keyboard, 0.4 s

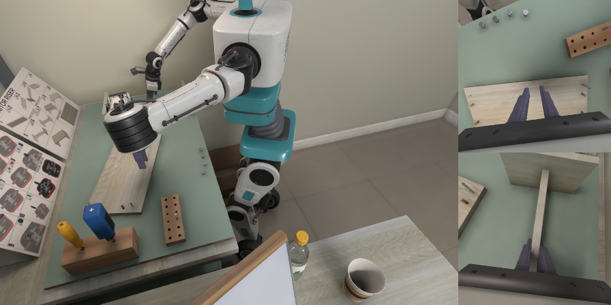R -442 735 1110, -33 94 -9, -27 0 96, 16. L -345 679 671, -1 100 1, 6 1 -100, 28. Base. Camera 1534, -3 69 72, 100 4 0

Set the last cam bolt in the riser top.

R> x16 L> d67 f4 s95 q9
